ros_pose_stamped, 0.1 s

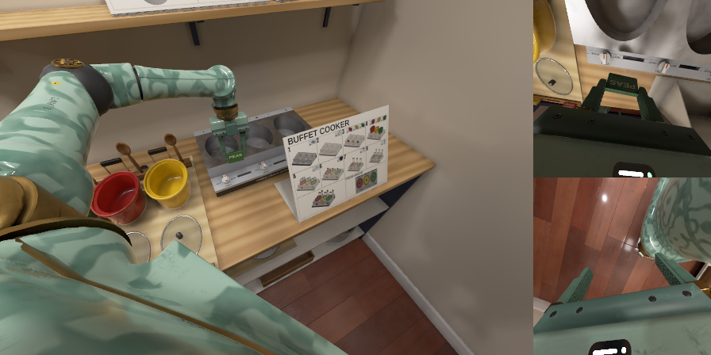R 84 -324 557, -26 0 -97, -1 100 0, 110. L 467 371 1027, -14 -15 -98, 77 -64 -1, 55. Base. Head 30 50. Camera 106 37 1462, 56 32 -77, 50 -87 0
right_pose: {position: {x: 0.0839, y: -0.3242, z: 0.5573}, orientation: {x: 0.005, y: -0.992, z: -0.001, w: 0.129}}
right_gripper: {position: 0.1100}
left_pose: {position: {x: 0.4666, y: 0.3711, z: 1.0268}, orientation: {x: 0.900, y: 0.424, z: -0.096, w: 0.040}}
left_gripper: {position: 0.0547}
base: {forward: 0.0000, left: 0.0000, turn_left: 0.000}
head: {pan: 0.524, tilt: 0.873}

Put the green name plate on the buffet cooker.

right_pose: {position: {x: 0.0837, y: -0.3237, z: 0.5576}, orientation: {x: 0.005, y: -0.992, z: 0.000, w: 0.129}}
left_pose: {position: {x: 0.4659, y: 0.3724, z: 1.0268}, orientation: {x: 0.900, y: 0.424, z: -0.096, w: 0.041}}
left_gripper: {position: 0.0448}
base: {forward: 0.0030, left: -0.0020, turn_left: -0.002}
